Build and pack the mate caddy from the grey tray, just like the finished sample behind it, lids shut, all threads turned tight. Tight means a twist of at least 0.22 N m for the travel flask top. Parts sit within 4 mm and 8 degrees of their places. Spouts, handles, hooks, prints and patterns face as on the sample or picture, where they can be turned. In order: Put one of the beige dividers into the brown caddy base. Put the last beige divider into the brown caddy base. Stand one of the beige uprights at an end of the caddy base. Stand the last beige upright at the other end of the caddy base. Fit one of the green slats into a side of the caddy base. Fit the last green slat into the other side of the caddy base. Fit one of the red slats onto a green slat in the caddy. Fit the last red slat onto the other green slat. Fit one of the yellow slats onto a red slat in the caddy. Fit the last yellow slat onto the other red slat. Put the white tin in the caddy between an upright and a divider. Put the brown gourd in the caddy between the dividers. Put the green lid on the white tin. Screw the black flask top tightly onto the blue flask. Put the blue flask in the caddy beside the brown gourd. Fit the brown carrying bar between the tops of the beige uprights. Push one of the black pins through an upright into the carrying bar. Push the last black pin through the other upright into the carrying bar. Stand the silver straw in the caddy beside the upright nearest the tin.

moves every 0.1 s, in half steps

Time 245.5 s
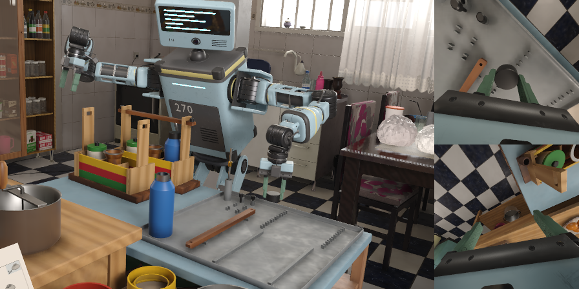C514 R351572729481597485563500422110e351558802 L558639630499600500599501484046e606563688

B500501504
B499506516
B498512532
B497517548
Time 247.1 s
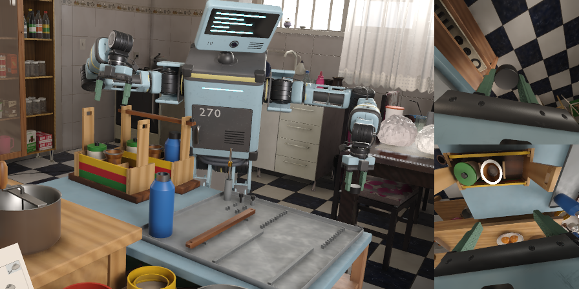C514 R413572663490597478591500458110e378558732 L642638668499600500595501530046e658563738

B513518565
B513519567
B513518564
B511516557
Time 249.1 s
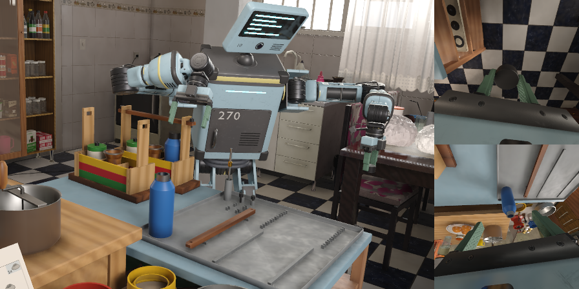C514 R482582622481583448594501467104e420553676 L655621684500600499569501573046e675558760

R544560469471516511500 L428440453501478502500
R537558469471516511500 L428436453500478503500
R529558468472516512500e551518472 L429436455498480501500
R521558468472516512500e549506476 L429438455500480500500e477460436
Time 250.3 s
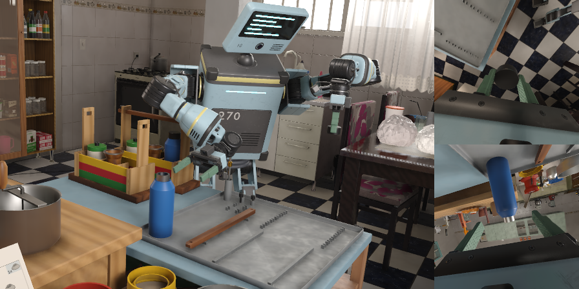C514 R483616601438529427576500435104e454560662 L608579654499600499527501596046e653533719

R464556459 L427440451500480500500
R467566460497502502500 L428444453500480500500
R473554465 L425444452500478500500
R481538477 L422448452500478500500
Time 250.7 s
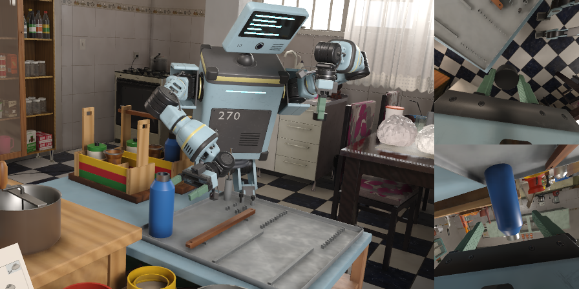C514 R477627593435525428574500433104e457569662 L594568645500600500514500599046e637527708

R491518487502498499500 L425456452499480498500
L429468455499482498500
L439488462498486501500e426492471
R501500502 L455510471498488501500
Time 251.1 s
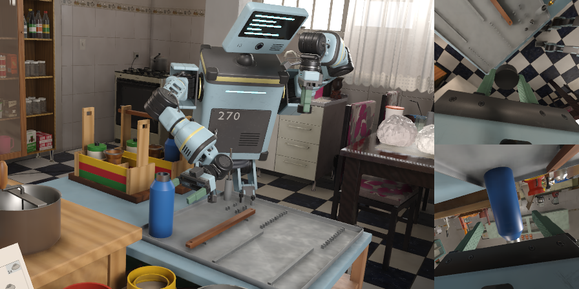C514 R476630592436525427575500434104e457570662 L577561635500600500499500600046e618524699

L476524480500490500500
L489532488500492500500
L497524495
hold
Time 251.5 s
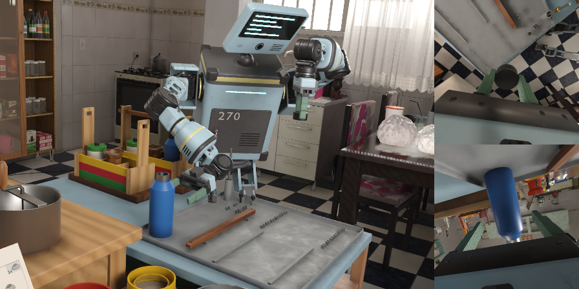C514 R476630592436525427575500434104e456570662 L575566632500600500494500600046e615526697

hold
hold
hold
R491504491
R481508479
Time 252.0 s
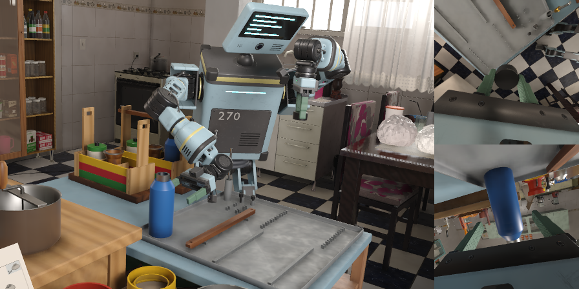C514 R476630592436526427575500434104e456570662 L575566632500600499494501600046e615526697

R470510467
R462512460
R462514460
R468514461
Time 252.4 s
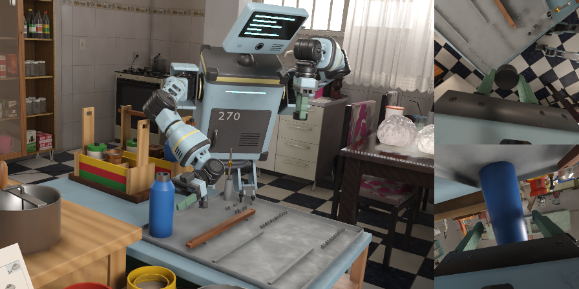C514 R468633583436525428575500434104e455572662 L575566632500600499494501600046e615526697

R477510470
R483506480
R492504489
R498502497
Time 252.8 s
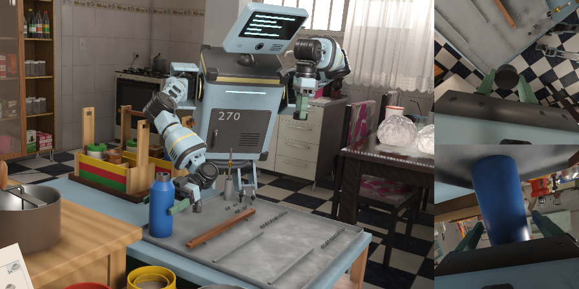C514 R464634578436525428575500434104e456574662 L575566632500600499494501600046e615526697

hold
hold
R500500500500502500460
R500500500500502500460
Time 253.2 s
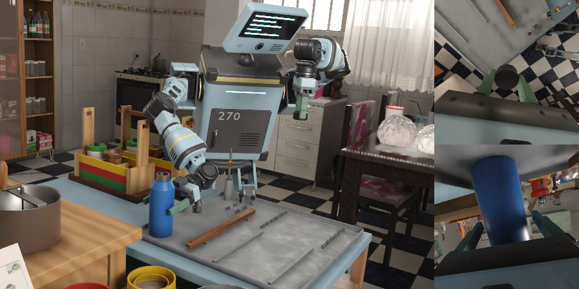C514 R463634578436525428575500433098e456574662 L575566633500600499494501600046e615526697

R500500500500500500460
R500500500500500500460
R500500500500500500460
R500500500500500500490
R500500500500500500490
R500500500500500500490
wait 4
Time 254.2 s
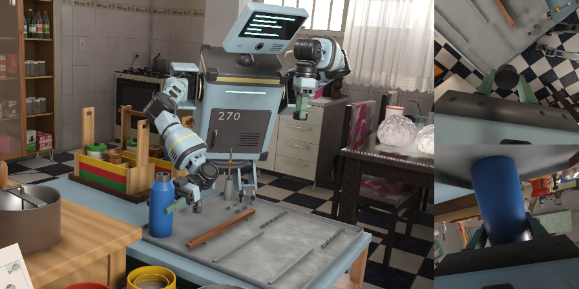C514 R464634578435525428574500433073e456575662 L575566632500600500494500600046e615526697

R500486500
R503472500
R508454501500498500500
R520444508500494500500
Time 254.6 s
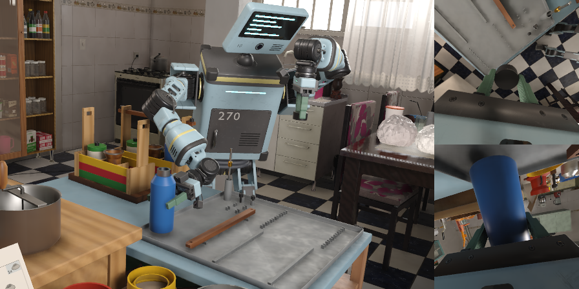C514 R464629579436526428575501434073e454571662 L575566632500600500494500600046e615526697

R544442518498490501500
R567450529498488501500
R583458535500488500500
R590464537500488500500
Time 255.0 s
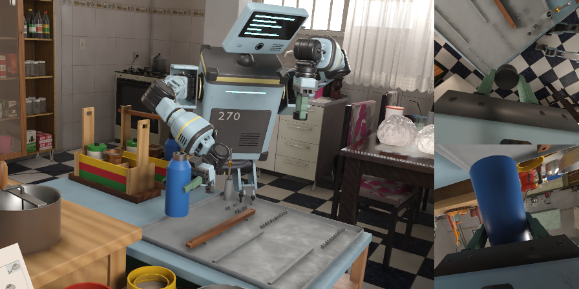C514 R478618584442526422580500441073e454563662 L575566632500600500494500600046e615526697

R594470539500488500500
R595474541500488500500
R595472541500488500500
R594474539500486500500
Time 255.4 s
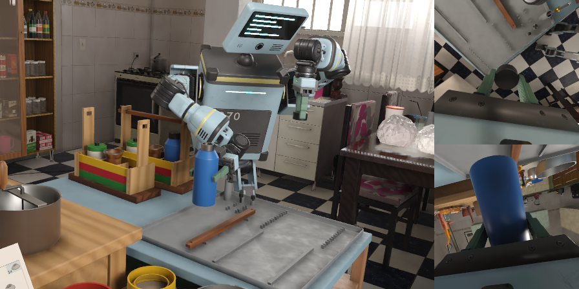C514 R498612593450526417586500448073e463559661 L575566632500600500494500600046e615526697

R594476539500486500500
R595476541500488500500e568470503
R595478541500488500500e571468507
R596478540500486500500
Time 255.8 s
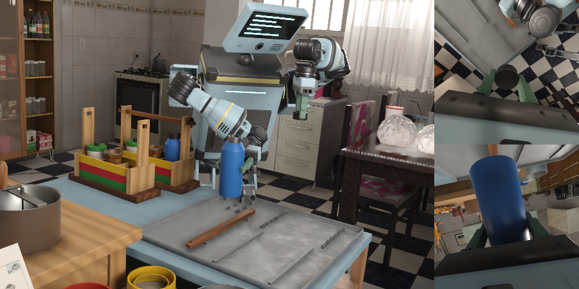C514 R519607601459526413590500457073e476554661 L575566632500600499494501600046e615526697

R592482540500486500500e567482512
R585482538500488500500e568474516
R567486529500492500500
R544492521500494500500
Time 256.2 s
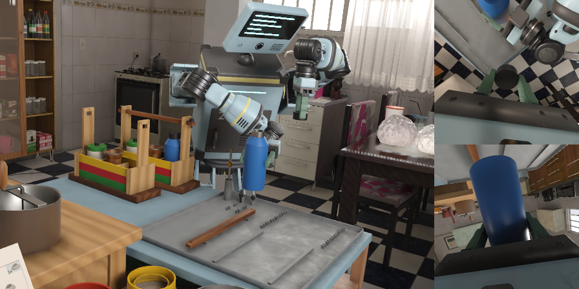C514 R538603609466526409594500465073e490550664 L575566633500600500494500600046e615526697

R521498509
hold
hold
hold
hold
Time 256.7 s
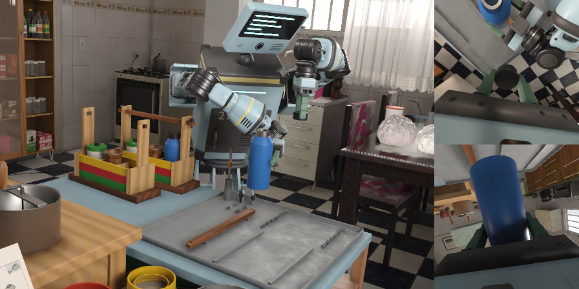C514 R540603610468526409594500467073e491550665 L575566632500600500494500600046e615526697

B499499498
B496495489
R498498501 B489489472
B483483457
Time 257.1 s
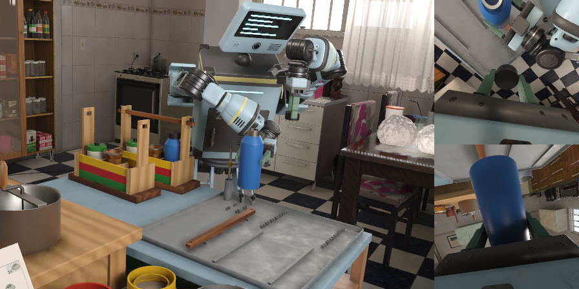C514 R529603612462526411592500461073e485551668 L564567632499600500500500600046e609526695

L491496504499500498500 B481480452
B484482460
B490490476
hold
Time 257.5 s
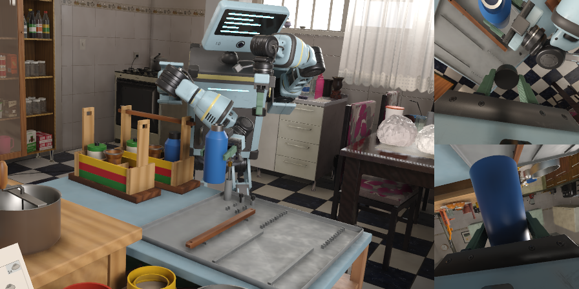C514 R503603618454526415588499452073e465550679 L540566635501600499510501599046e591526692

hold
hold
hold
hold
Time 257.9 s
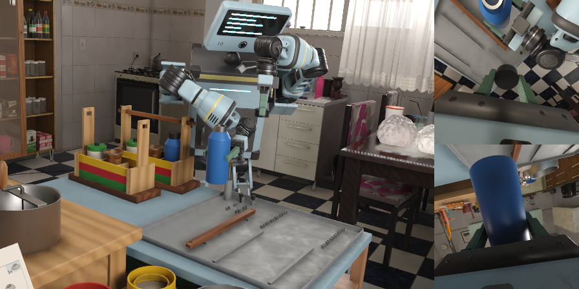C514 R505603618454526415588500452073e466550679 L543566634500600499509501600046e592526692

hold
hold
hold
hold
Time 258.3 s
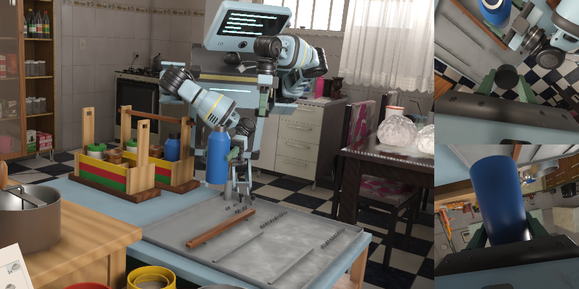C514 R505603618454526415588500452073e465550679 L543566634500600499509501600046e592526692

L498500501
R508498501500496500500 L500500500
R523498506500490500500
R544494513500482500500
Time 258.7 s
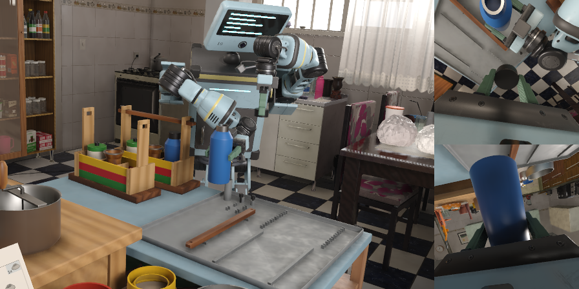C514 R509603618458526413590500457073e466550679 L543566634500600499509501600046e592526692

R564490518500474500500
R581488521500468500500
R589490526500464500500
R588490528498462501500
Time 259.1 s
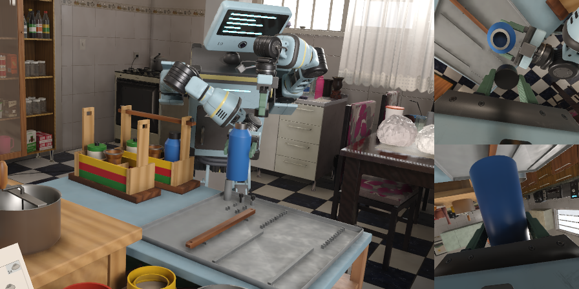C514 R527600623481526405598500481073e470547680 L543566634500600499509501600046e592526692

R586492528500464500500
R573496524500468500500
R555498520500476500500
R532498511500486500500
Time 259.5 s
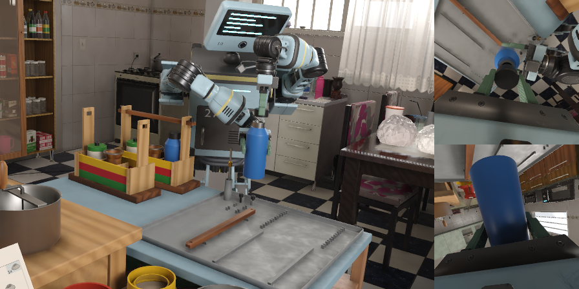C514 R541599628501526403600500501073e474545681 L543566634500600499510501600046e592526692

R515498504
hold
hold
hold
L500500503496500501500
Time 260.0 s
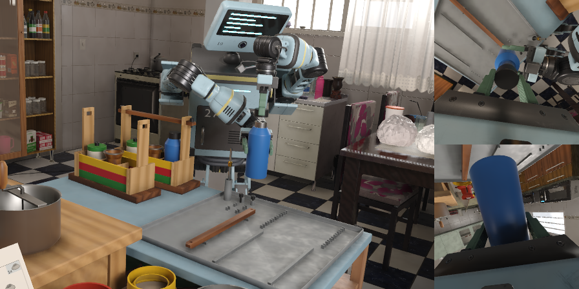C514 R542599628502525403600500503073e475545681 L543566634500600499510501600046e592526692

L500502503491500501500
L501504504488500501500
L502506506485500503500
L502504506485500503500
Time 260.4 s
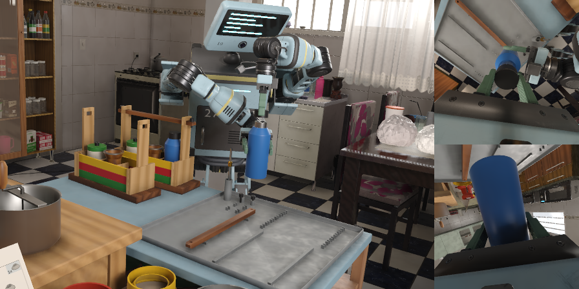C514 R542599628502526403600500502073e475545681 L543567635499600491510510599046e598525693

L501504504490500502500
L501512502
L500520500
L499516496
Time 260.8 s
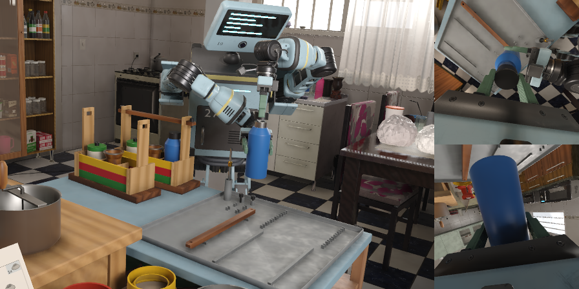C514 R542599628502526403600500502073e475545681 L543570635498599486509514599046e601525694

L500508493
L498502494
L499502496502500499500
L499502496509500499500
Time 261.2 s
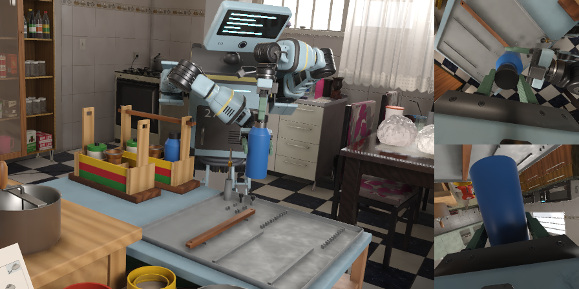C514 R542599628502526403600500502073e475545681 L543571634498599487509513599046e600526693

L499504496513500498500
L499506498516500498500
L501508502514500500500
L501510504509500499500
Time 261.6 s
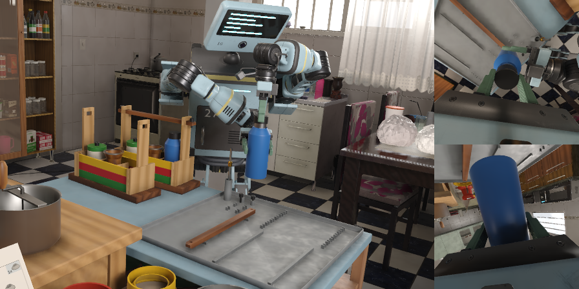C514 R542599628502526403600500502073e475545681 L543572634499600498510502600046e595528691

L501514504
L500510503
hold
hold
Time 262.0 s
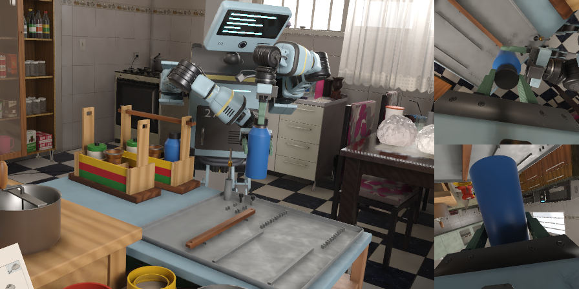C514 R542599628502526403600500502073e475545681 L543574634500600499509501600046e595529691

L500504500500544500500e500500500
L500504500500588500500
L500504500499604498500
L500502500499604498500
